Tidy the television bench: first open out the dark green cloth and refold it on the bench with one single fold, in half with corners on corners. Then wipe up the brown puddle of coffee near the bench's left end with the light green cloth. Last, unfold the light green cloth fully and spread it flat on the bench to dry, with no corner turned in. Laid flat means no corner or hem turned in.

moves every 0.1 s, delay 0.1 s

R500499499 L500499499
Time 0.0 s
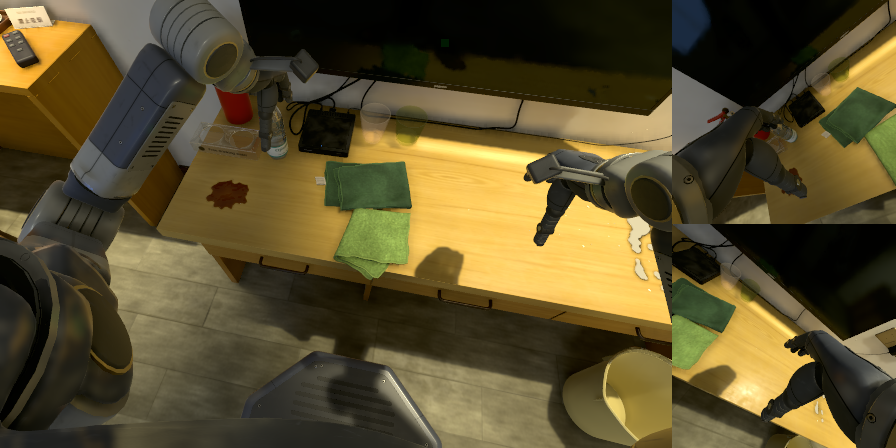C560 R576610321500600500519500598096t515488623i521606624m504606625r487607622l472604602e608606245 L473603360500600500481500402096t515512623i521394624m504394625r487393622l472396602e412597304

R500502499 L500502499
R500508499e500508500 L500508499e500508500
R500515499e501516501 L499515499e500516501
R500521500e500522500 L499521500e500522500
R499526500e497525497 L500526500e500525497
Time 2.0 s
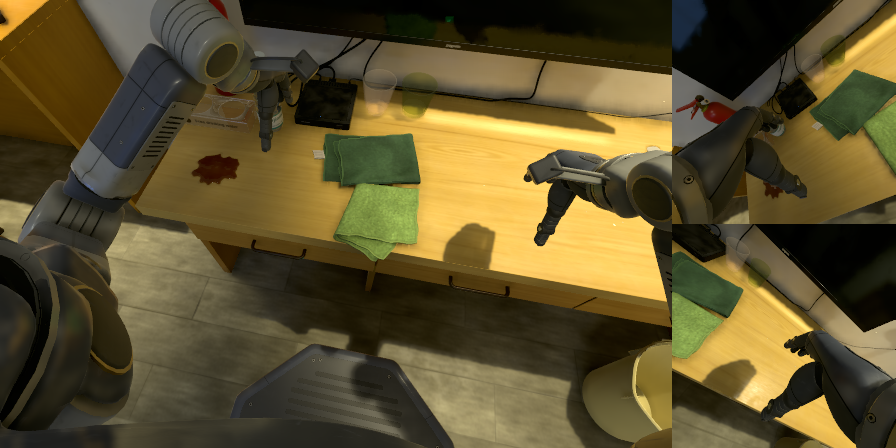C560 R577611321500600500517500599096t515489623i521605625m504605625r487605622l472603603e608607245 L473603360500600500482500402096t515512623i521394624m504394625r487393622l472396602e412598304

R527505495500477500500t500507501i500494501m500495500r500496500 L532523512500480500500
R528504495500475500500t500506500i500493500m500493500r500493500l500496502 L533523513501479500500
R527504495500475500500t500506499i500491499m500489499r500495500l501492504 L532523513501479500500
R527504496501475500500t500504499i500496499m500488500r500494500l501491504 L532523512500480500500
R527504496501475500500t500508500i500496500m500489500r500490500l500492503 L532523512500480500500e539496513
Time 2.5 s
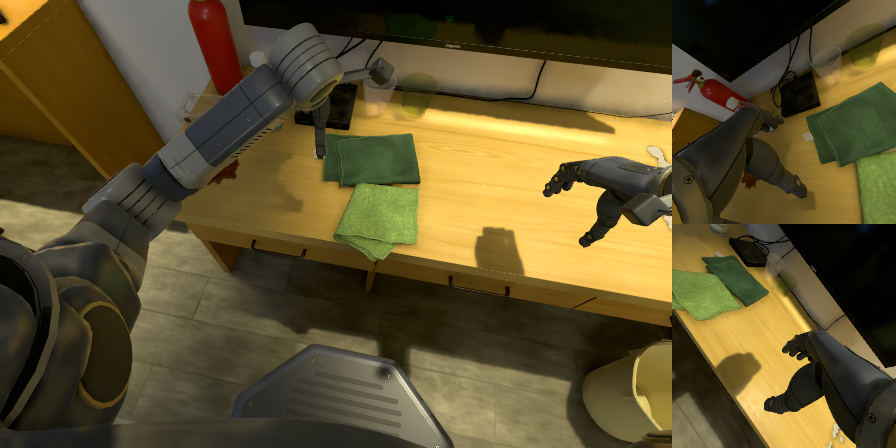C560 R591613319500600499473501596077t515501625i521592625m504594625r488596622l472595607e609606233 L491616367500600500520500402096t515512623i521394624m504394625r487393622l472396602e429599313

R527505495501475500500t500506500i500492500r500493500l500496501 L532523513501479500500e541494512
R527505495500475500500t500510500i500489500m500495500r500489500l500494501 L532523513501479500500
R526504495500475499500t500506500i500494500m500493500r500493500l500492500 L531523513501480500500
R524504496500476499500t500509500i500495500m500495500r500494500l500495500 L528523512500481500500
R521506496500478499500t500505500i500495500m500493500r500495500l500495500e510484510 L525524511500482499500
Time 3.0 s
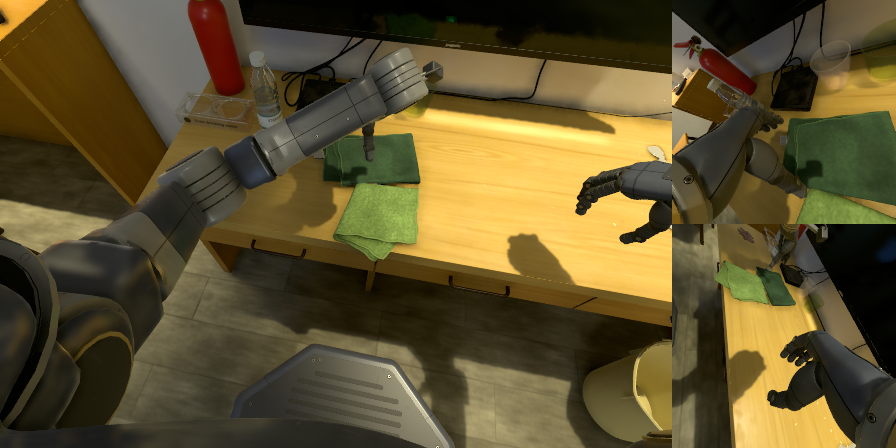C560 R606616317500600500432500573055t515512625i521582625m504582625r488582622l473583609e613600233 L508629375499600500556500417096t515512623i521394624m504394625r487393622l472396602e452596318

R518506496500480500500t500504500i500495500m500495500r500495500l500495500e509485509 L521525509501483499500
R515506496500482500500t500503500i500495500m500495500r500495500 L517524508501485500500
R509504498501488499500t500503500i500495500m500495500r500495500l500496500 L510516505501490500500
R502501499t500504500i500496500
R499499499500499500500t500508499i500496500
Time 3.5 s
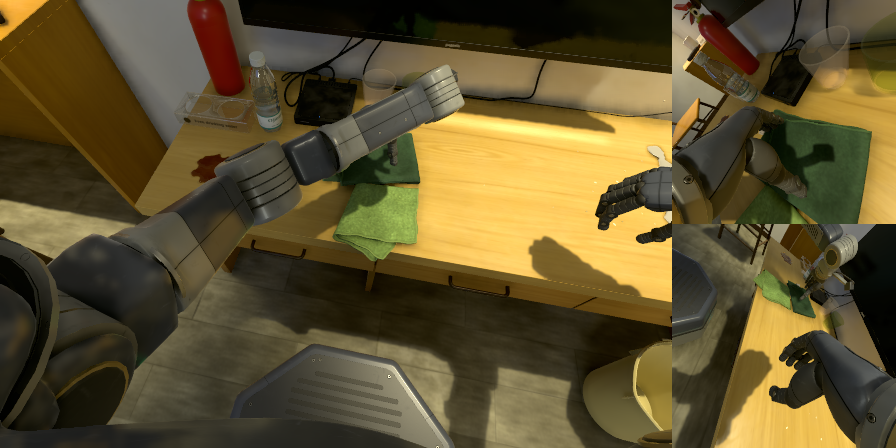C560 R614619316500600501413499549040t515519625i521574625m504573625r488574622l472576609e617594238 L518640379500600500575500434096t515512623i521394624m504394625r487393622l472396602e473591317

Rt500501500i500499500
Rt500499500
Rt500498500
L499500499
hold
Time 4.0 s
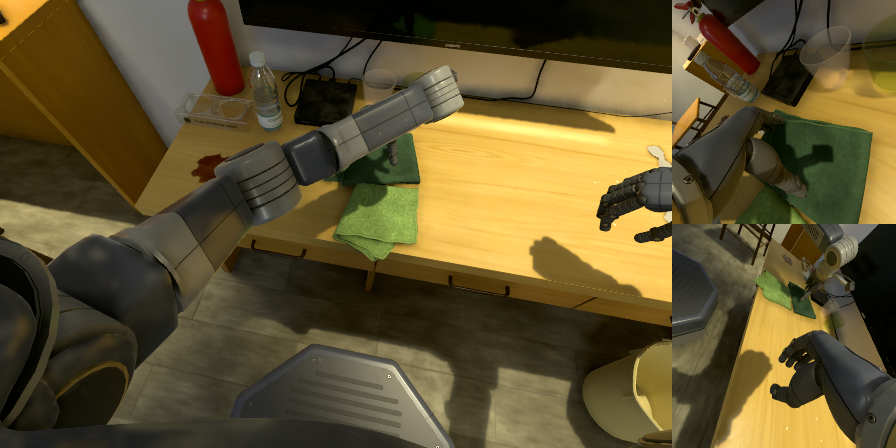C560 R615619316499600500413499549036t515521624i521572625m504572625r488573622l472576609e617594238 L518640379500600500575500434096t515512623i521394624m504394625r487393622l472396602e473591317

R498499499 L498500499
R498499499500500499500
R499499499 L499499499
hold
hold
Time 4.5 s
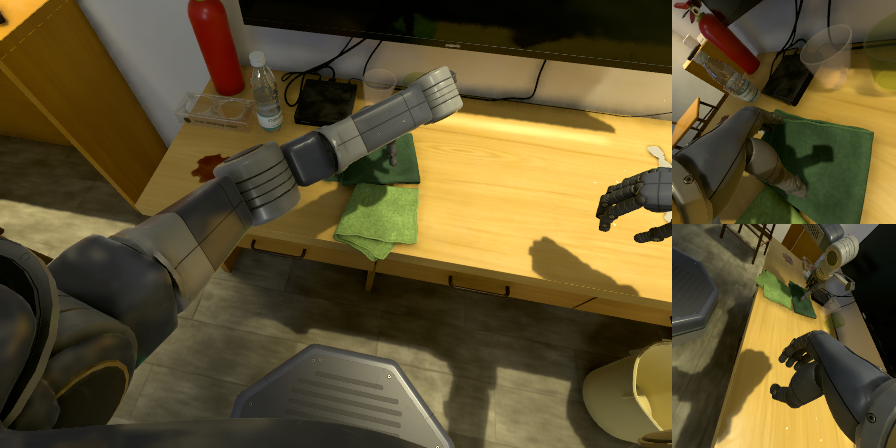C560 R614619316500600500413500549036t515521624i521572625m504572625r488573622l472576609e617594238 L518640379500600500575500434096t515512623i521394624m504394625r487393622l472396602e472591317

L499500499
L499502499
L499505499
L499505499
L499505500
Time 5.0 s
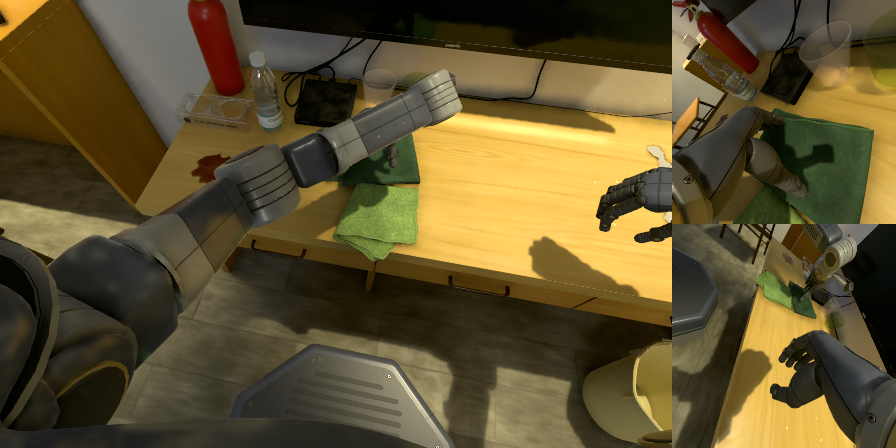C560 R614619316500600500413500549036t515521624i521572625m504572625r488573622l472576609e617594238 L517642378500600500575500434096t515512623i521394624m504394625r487393622l472396602e472592316

L499505500
L499505499
L499505499
L500505499
L500505500
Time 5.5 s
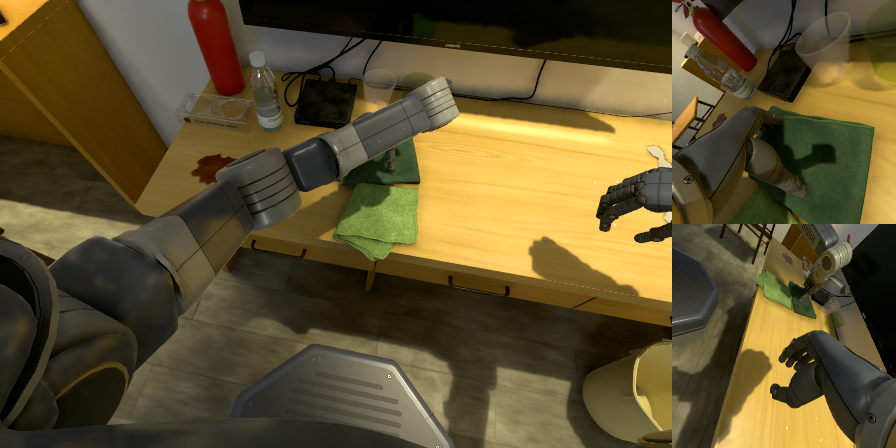C560 R614619316500600500413500549036t515521624i521572625m504572625r488573622l472576609e617594238 L517645379500600500575500434096t515512623i521394624m504394625r487393622l472396602e473593316

L499505500
L499505499
L499505499
L499507499
L499499499
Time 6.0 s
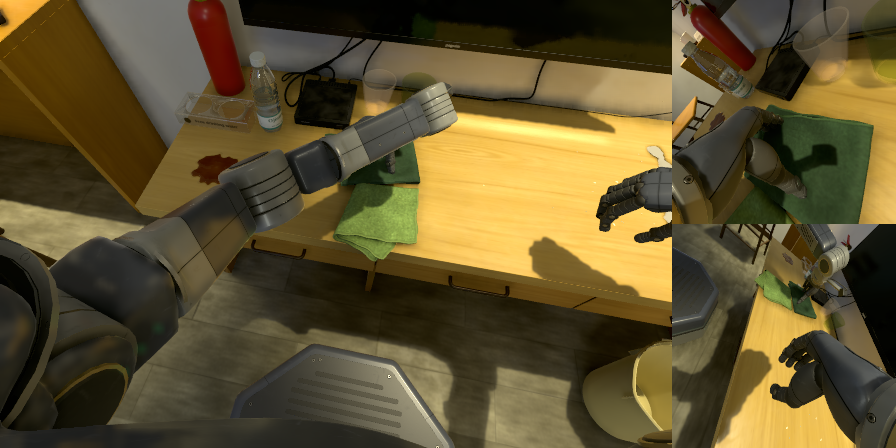C560 R614619316500600500413500549036t515521624i521572625m504572625r488573622l472576609e617594238 L518647379500600501575501434096t515513623i521394624m504394625r487393622l472396602e474593315

hold
hold
hold
hold
hold
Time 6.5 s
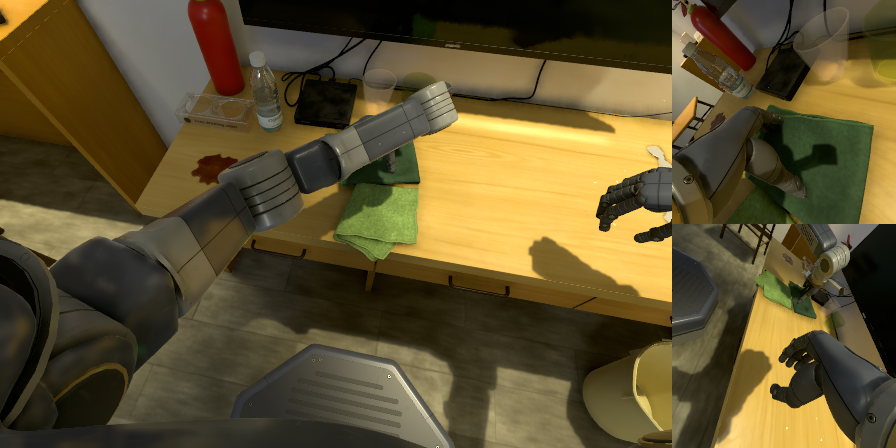C560 R614619316500600500413500549036t515521624i521572625m504572625r488573622l472576609e617594238 L518646379500600501575501434096t515512623i521394624m504394625r487393622l472396602e473593315

L506502498499503499500
L514503496499508499500
L525503493499516499500t501500500
L533503492499522500500m501502501
L536502491499525499500
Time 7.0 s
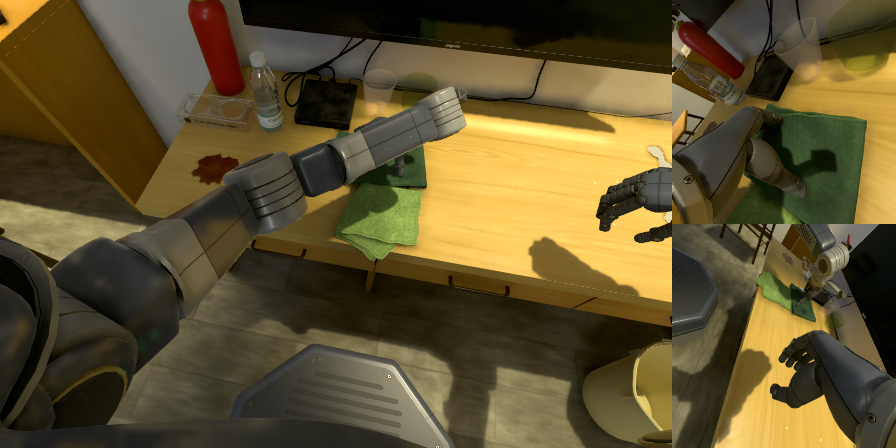C560 R614619316500600500413500549036t515521624i521572625m504572625r488573622l472576609e617594238 L525647377500600500563500423096t515512623i521393624m503391625r487393622l472396602e475593315

L536502490499526499500i500502501m501503501
L532503490500526499500m501504501
L529502490500526499500i501502501
L527502490499526499500m502504501
L526502489499526499500e495501501
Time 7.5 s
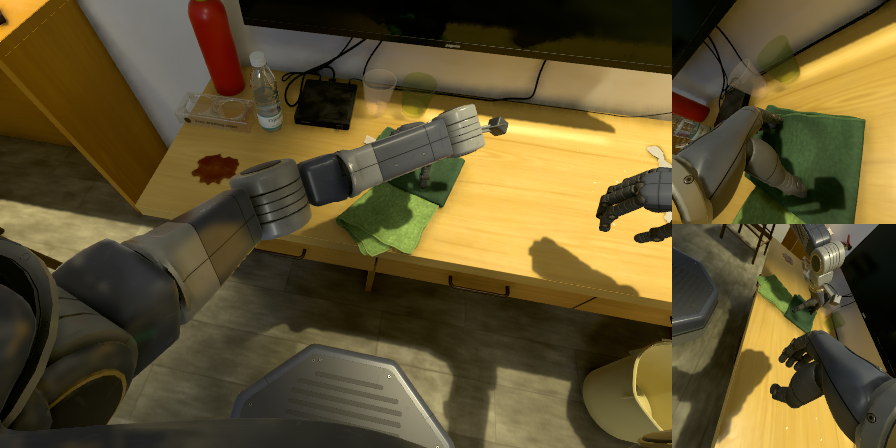C560 R614619316500600500413500549036t515521624i521572625m504572625r488573622l472576609e617594238 L543647373499600500521501402096t515512623i521394624m503393625r487393622l472396602e477594313

L525502488499526499500
L524502489499526499500m501503501
L521502488499526499500
L518502487499526499500
L517502486499526499500i500501500
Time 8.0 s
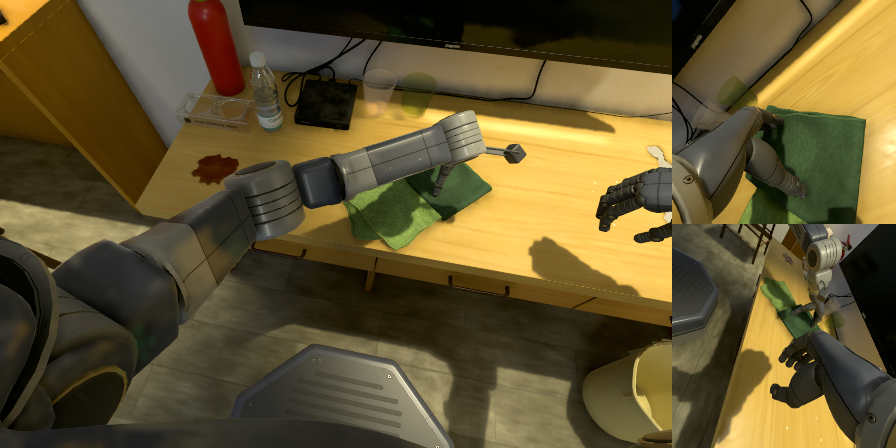C560 R614619316500600500413500549036t515521624i521572625m504572625r488573622l472576609e617594238 L555647368500600501473501404096t515512623i521395624m504394625r488393622l472396602e474595313

L515502485499526500500
L513502484499526500500
L512503484499526500500i500497499e495499503
L510503484499526500500m501501500
L509502484500526501500t500500499i500496498
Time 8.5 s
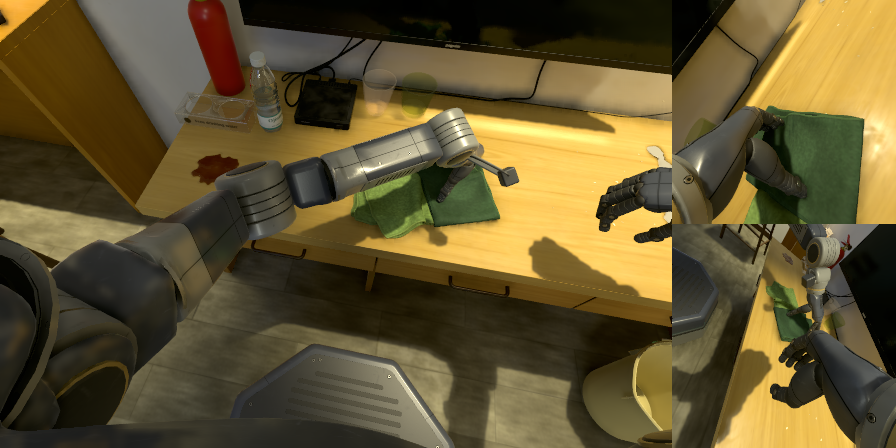C560 R614619316500600500413500549036t515521624i521572625m504572625r488573622l472576609e617594238 L563647361500600501431501427096t516512623i521397625m504395626r488393622l472396602e471596314

L508502483500526501500i501496498m501500500
L507502483501526501500
L506502483501526501500t500499500
L505502484501525501500t500498501
L504502485502525501500t500497501i501495498m501500500
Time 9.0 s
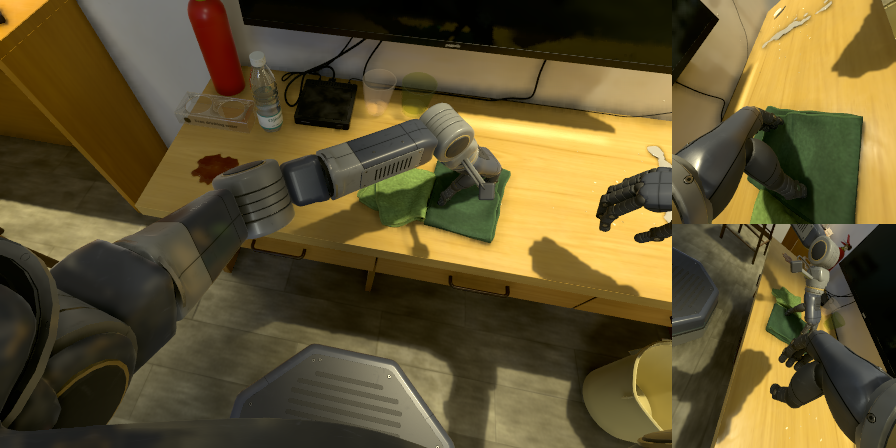C560 R614619316500600500413500549036t515521624i521572625m504572625r488573622l472576609e617594238 L568647353500600504406501467096t515512622i521396625m504395625r488393622l472396602e470596314

L503501485502526501500t500496501m501499500
L503501485502526501500t501495501
L503501486503526500500t501495501
L502501486503526500500t501497501
L501501486503526500500t500499500
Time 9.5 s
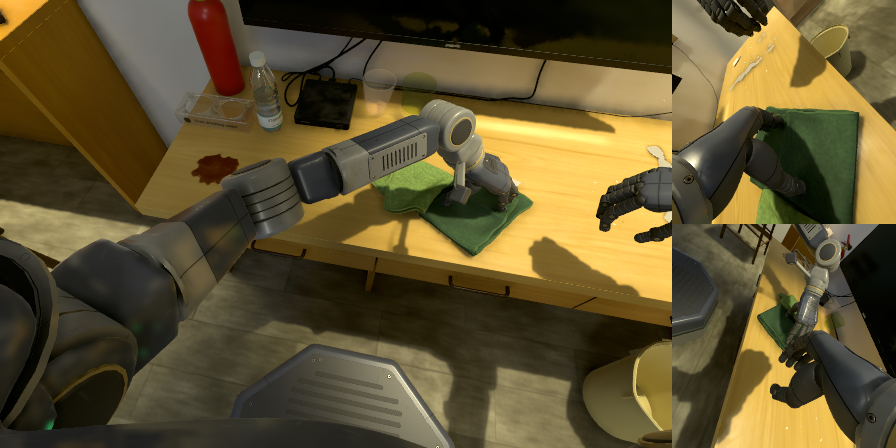C560 R614619316500600500413500549036t515521624i521572625m504572625r488573622l472576609e617594238 L570647346502600508401501514096t516509623i521394624m504394625r488393622l472396602e474595314

L499502486503526499500
L498501486503526498500e510492500
L498501487503526498500e512491500
L498501487503525498500
L498501487503525498500
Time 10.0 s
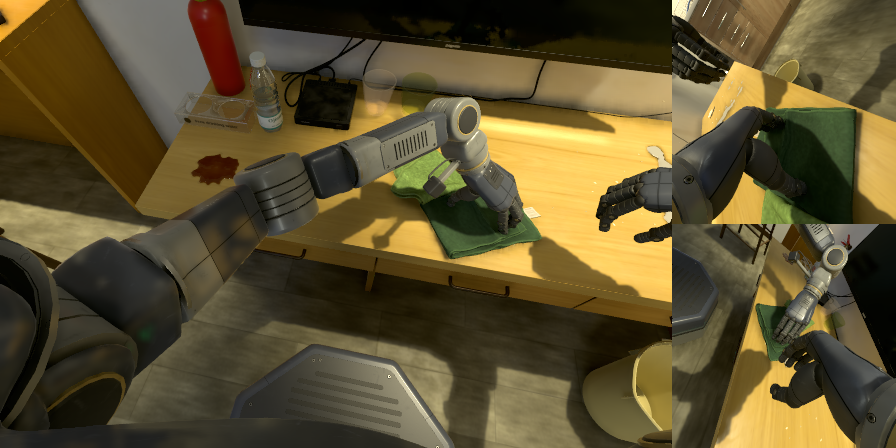C560 R614619316500600500413500549036t515521624i521572625m504572625r488573622l472576609e617594238 L570647339510599512418502558096t516509623i521394624m505394625r488393622l472396602e479592313

L498499487503524498500
L497488492502516499500
L497476499500505500500t499496501i501499499m500502500r500502500l500501501
L495475508498493501500t499499501i500501500m499502500
L492481514497485502500t499499502i499503501m499504500r500504500l500503502
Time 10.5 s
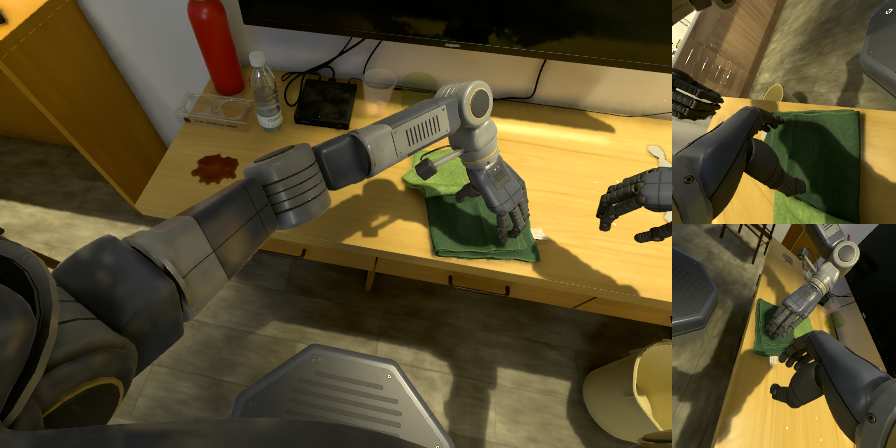C560 R614619316500600500413500549036t515521624i521572625m504572625r488573622l472576609e617594238 L569640336515598511435501576096t515507623i522396625m505395625r488394622l472396603e483588313

L489486519495480503500t500501501
L487490522494477504500t500498501i500501500m500504500r500503500l500501501
L486491524494476504500t500498500i500501499m500504500r500504500l500502501e486496508
L486492525495476503500t500496500i500500499m500505500r500505500l500504502
L487492524495476503500t500497500m500504500r500504500
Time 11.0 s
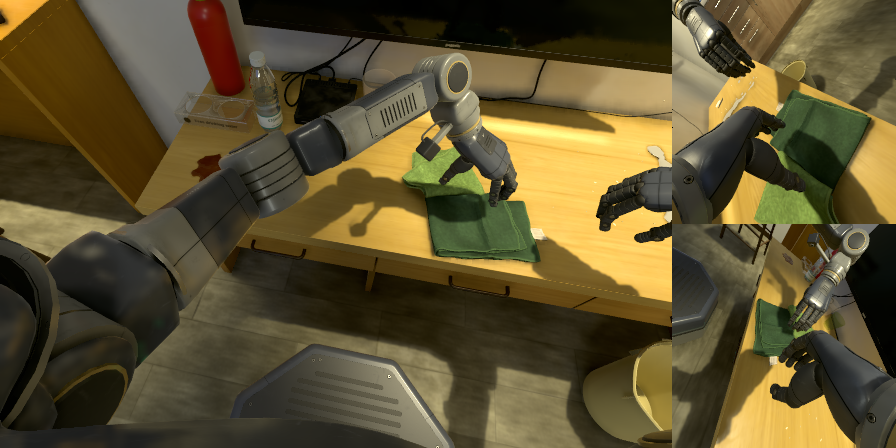C560 R614619316500600500413500549036t515521624i521572625m504572625r488573622l472576609e617594238 L563634348505600505410502544088t515505625i521404627m504401625r488400622l472401605e475587317

L487493522494478504500
L492495514497487502500t500499500
L497498504499495500500t500498500i500493498m500501500
Lt500488501i500498500m500504500
Lt500500499i501497498m500501500
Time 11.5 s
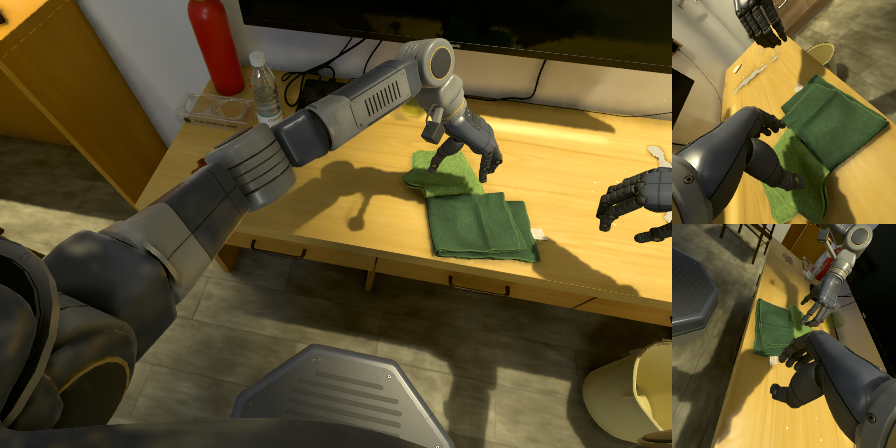C560 R614619316500600500413500549036t515521624i521572625m504572625r488573622l472576609e617594238 L559632355501600499402501519083t515501625i520403627m504404625r488403622l472404607e471587319

R497500500r500498500l500498500 L499500500t500501499i501503499m500502500r500503500l500501501
R485508504500498500500t500505500i500497500m500499500 L499503505500495500500t500498500i500498500m500502500
R472517509500495500500t500503500m500497500r500497500l500497500 L499505511500489500500t500487500i500502501m500506500r500505500l500503501
R466521511500494500500t500505499i500497499m500498499 L498506514500486500500t500499500i500502499m500502500
R466521511500494500500t501512497i500493498m500495499r500497500l500497500 L498506514500485500500t500501500i500506499m500503500r500505500l500504502
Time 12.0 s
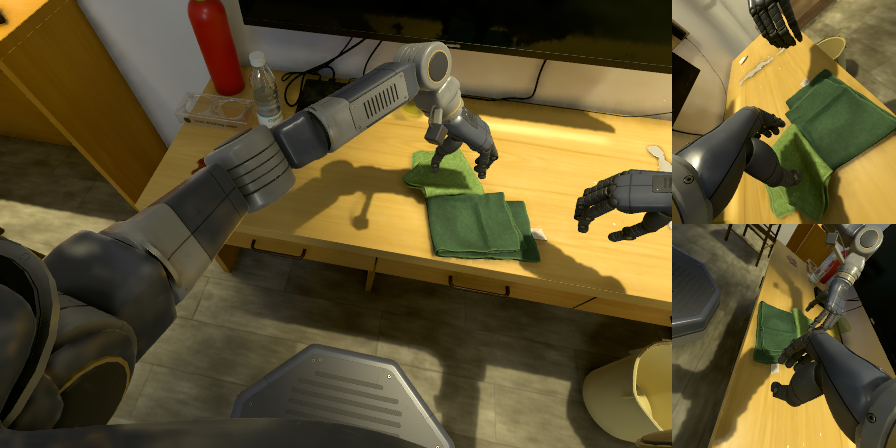C560 R606624318500600500410500544031t515524624i521570625m504570625r488571622l472573609e615597240 L559634359500600499400501508070t515491625i521404627m504410625r488408622l472406607e470587319

R466521510500494500500t500502500i500499500m500499500e492510508 L499506513501486500500i500505498
R467521510501495500500t500507499i500497500m500498500r500497500l500497500 L499506514501486500500t500497500i500508499m500504500r500505500l500504501
R467521511501495500500t499495501i500503501m500501500 L498506514500486500500t500493500i500500501m500502500r500502500
R469520510500495500500t500507499i500497500m500497500l500498500 L498506512500487500500t500499500i500502500m500502500r500502500
R480512506t500496502i500500501m500498501 L499504507501492500500t500495500i500505500m500502500
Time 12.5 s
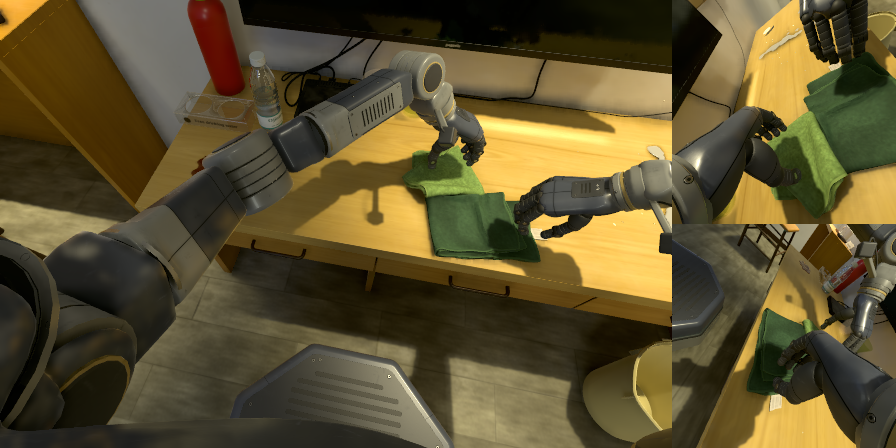C560 R588636324500600500406500535022t515530623i521567625m504568625r488567622l472569609e610603244 L558637367500600499402500481064t515491625i521410626m504413625r488413622l472412609e470588319

R493503501500499500500t500504500i500497500m500499500 Lt501484499i500512499m500505500
Rt500495501i500501500 L500499499500500500500t500501500i500501500m500501500
Lm500499500
Ri500501500
hold
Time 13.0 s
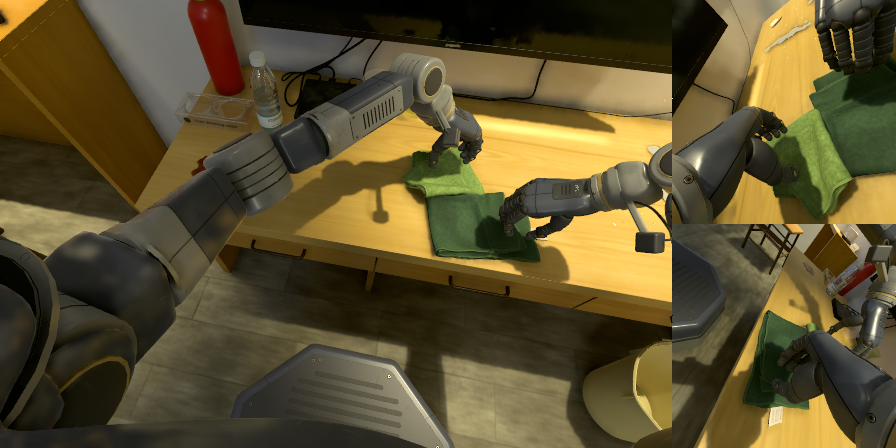C560 R585639325500600500406500533022t515529624i521566625m504566625r488567622l472568609e609605246 L558638368500600499403500476059t515490625i521415626m504415625r488414622l472412609e470589319

hold
hold
L499498500
hold
hold
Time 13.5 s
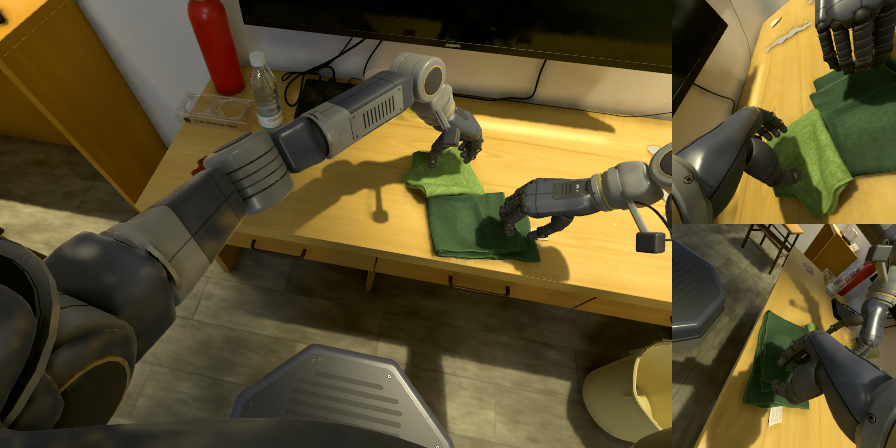C560 R585638325500600500406500533023t515528624i521566625m504566625r488567622l472568609e609605246 L558638368500600499403500476062t515491625i521415626m504415625r488414622l472412609e470588319

hold
R499510500 L497510498e498502500
R499520500 L495520498
R499521500 L496521499
R500516500 L498515499
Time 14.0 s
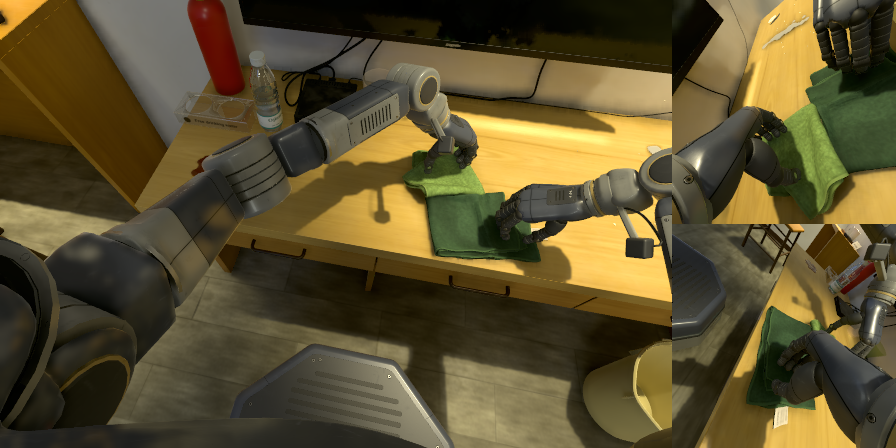C560 R585644325500600500406500533023t515528624i521566625m504566625r488567622l472568609e607606246 L557644368500600499403500476062t515491625i521415626m504415625r488414622l472412609e469590319

R500508499 L499507499
R500504499m500500501
L499503499t500498500m500501500r500505500l500506500
Rt500505499i500499500r500496500l500496500 Lt501493500i500503500m500502500
Rt501515496i500494498m500498499 Lt501492500i500504500m500503500
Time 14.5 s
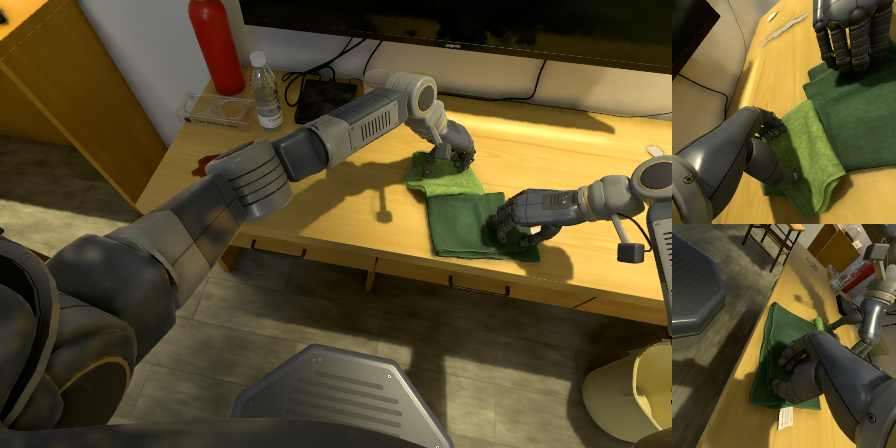C560 R585646326500600501406500533022t515528624i521565625m504566625r488566622l472567609e606608246 L557646368500600500403500476061t515491625i521415626m504415625r488418622l472417609e470591318

Rt502526491i500488496m500495498r500496500 Lr500502500
Rt503527489i500485496m500493498l500498500 Lm500503500r500503500l500502500
Lt500497500i500502500r500504500l500503500
Ri499487496m500495499r500498500l500498500 Lm500503500l500503500
Rt503516492i499486495m500494498r500497500l500497500 Lt500499500r500502500
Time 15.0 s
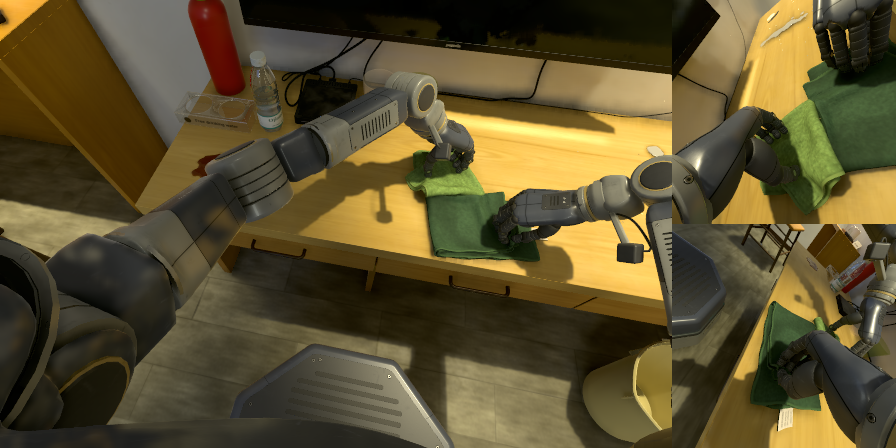C560 R585647326500600501406499533001t515546619i521561624m504562624r488562622l472563609e606608246 L557646368500600499403500476054t515487625i521418626m504418625r488422622l472420609e470591318

Rm500494498r500497500 Lr500502500l500502500
Rt503516492i499485495m500494498l501498500
Rr500498500
Rt503517492l500499500 Lt500499500
R500502499m501494499l500499500
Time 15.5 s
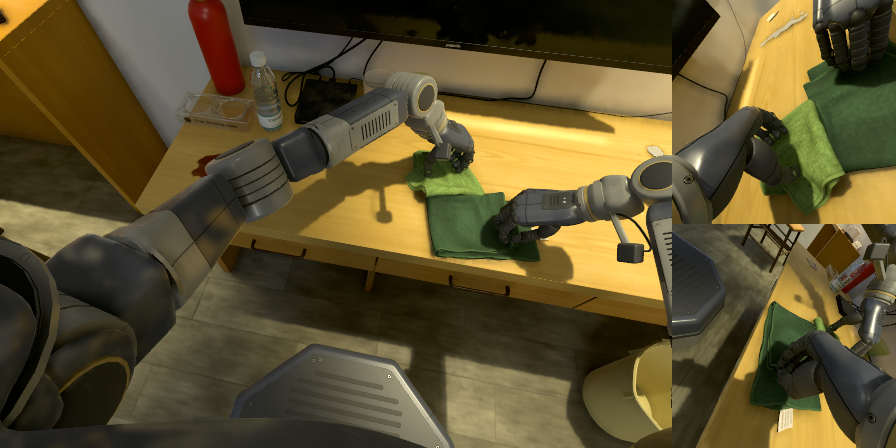C560 R585647326499600501406499533000t515546620i521560625m504560623r488558622l473560609e606608246 L557646368500600499403500476054t515487625i521418626m504419625r488424622l472422609e470591318

R497496500i499484494m501493498r500498500l500499500e503496501
R494489502t503518491l500499500
R492483504i499483494l500499500 Lt500499500
R492481504m500493498r500499500l500499500
R494488502t504519491l500499500
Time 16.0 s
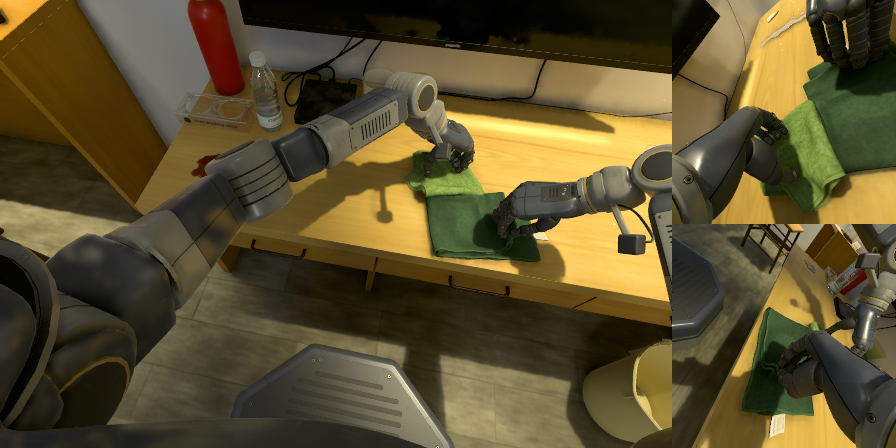C560 R582642327500600500406500533000t515546620i520560625m504559624r488556622l472558609e607606247 L557646368500600499403500476054t515488625i521418626m504419625r488424622l472422609e470591318

Rr500499500l500499500
R499499500t504520490i500482493m500493497r500498500l500499500
Rt504520490m500492497l500498500
hold
Rt503520490
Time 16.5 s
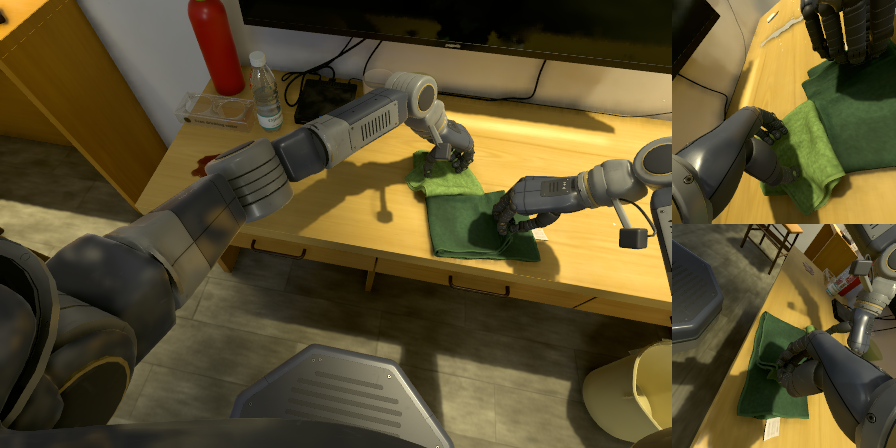C560 R582640327500600500406500533000t516547620i523560625m504558625r488554622l472556609e608605248 L557646368500600499403500476054t515488625i521418626m504419625r488424622l472422609e470591318

hold
Ri497481493r500499500
Rt503520490m501492497
Rl500499500
Rt504521489
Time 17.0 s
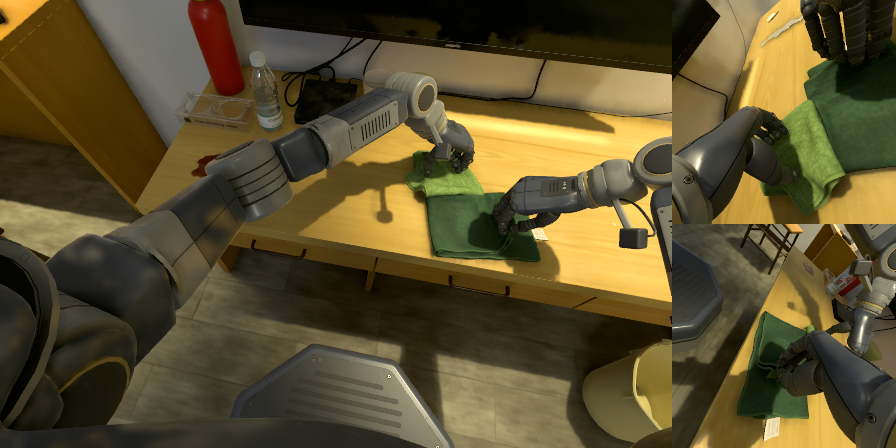C560 R582640327500600500406500533000t515547621i522560626m504557625r488553622l472555609e608605248 L557646368500600499403500476054t515488625i521418626m504419625r488424622l472422609e470591318

Ri498480492m501492496r500499500
hold
hold
hold
hold
